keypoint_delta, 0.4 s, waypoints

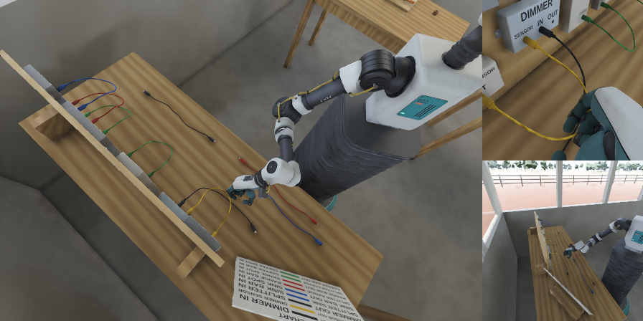R 89 872 189, -5 87 -48, -91 16 38, 13, tips 18 28 107, 17 67 107, 7 44 74, -10 40 66, -21 39 60. Base. Camera 1009, 10 92 38, 99 -11 0

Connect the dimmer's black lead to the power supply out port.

R534547461536507523521501495t500500500i500501500m500500500r500500499l500500500 B500500500
